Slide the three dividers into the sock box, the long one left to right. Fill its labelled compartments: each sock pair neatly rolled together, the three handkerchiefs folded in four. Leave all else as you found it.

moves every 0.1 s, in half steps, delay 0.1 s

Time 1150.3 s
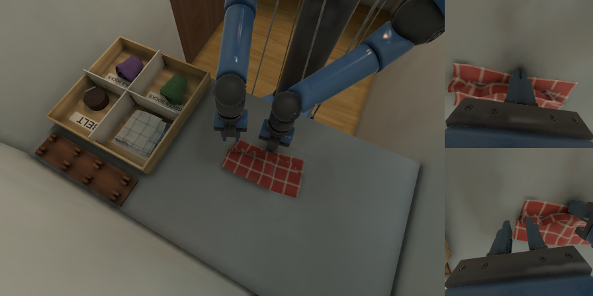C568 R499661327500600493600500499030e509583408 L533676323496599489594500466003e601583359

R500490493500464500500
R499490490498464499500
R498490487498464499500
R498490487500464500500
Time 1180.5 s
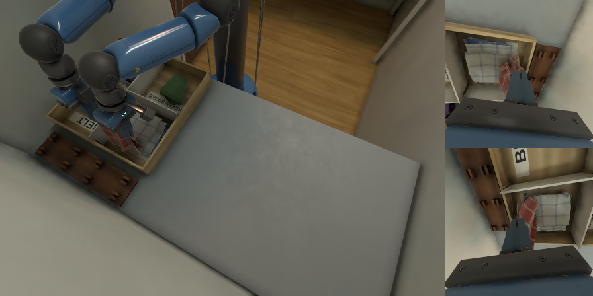C568 R399639334498597478546521586002e418589425 L425639320482597487453479414002e493590383

hold
hold
hold
hold
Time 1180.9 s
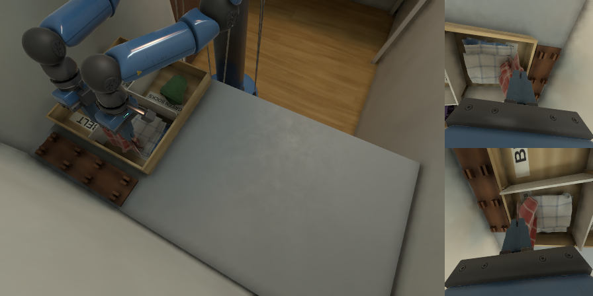C568 R399639334498597478546521586002e418590425 L425639320482597486453479414002e493590382

R499500497 L501500498
R494500487 L495500488
R489500475501500498500 L489500475501500498500
R488502472503500499500 L487500471
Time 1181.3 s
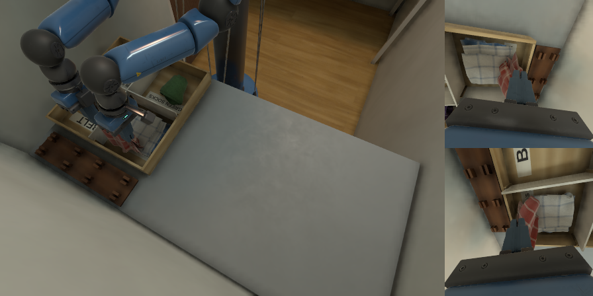C568 R398639332499598478546520586002e417588422 L424639317482598487453480414002e491589380

R489502475503502499500 L489502475503500499500
R492502482 L490502481503500499500
R495502485 L493502484501500498500
R496502491503500499500 L496504491501500498500
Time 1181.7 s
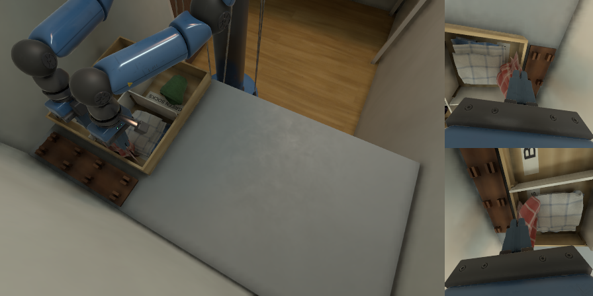C568 R395640327499598479547519586002e416585416 L422640312484598488453482414002e488586376

R498504496 L498504496
R498510499503500499500 L500510500503500499500
R501516503504500498500 L502516501504500498500
R502518504 L502518504504500498500
